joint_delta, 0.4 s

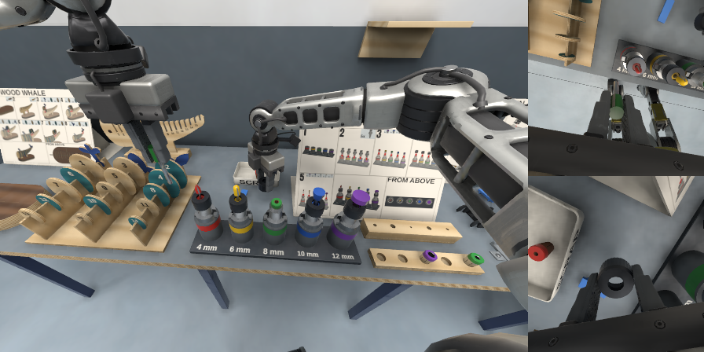R joints 98 23 -109 81 -80 75 -55, 504 -102 90, 0 0 -100, -94 -35 0, 40. L joints 114 33 -90 100 -68 99 -127, 410 112 287, 0 0 -100, -27 -96 0, 15. Torso joints 431. Base. Camera 123 -18 462, 73 -16 -66, -21 -98 0

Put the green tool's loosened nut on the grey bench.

R431484472474451434506491 L500501500501500499501485 B500500500
